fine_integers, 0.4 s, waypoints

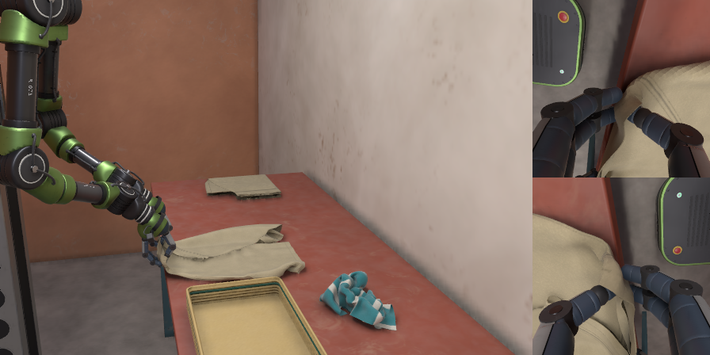R 341 -59 843, 17 5 -98, -98 7 -17, 0, tips 0 -6 142, 12 8 144, -12 9 145. L 342 83 844, 18 -6 -98, 97 15 17, 0, tips 0 6 142, 12 -8 145, -12 -8 145. Base. Camera 284 -1606 1539, 23 93 -28, 97 -24 0
34076,-5874,84281,-20354,21753,-1220,0,0,-611,14242,1152,798,14446,-1151,939,14489,34238,8284,84351,19407,22442,1100,0,0,552,14183,1151,-758,14484,-1152,-826,14494,0,0,0

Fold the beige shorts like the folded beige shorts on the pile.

33866,-5907,84170,-20346,21780,-1193,0,0,-311,13992,1151,547,14296,-1151,589,14289,34266,8338,84330,19409,22463,1106,9,0,-861,13432,1151,515,13880,-1151,538,13868,-26,3,0
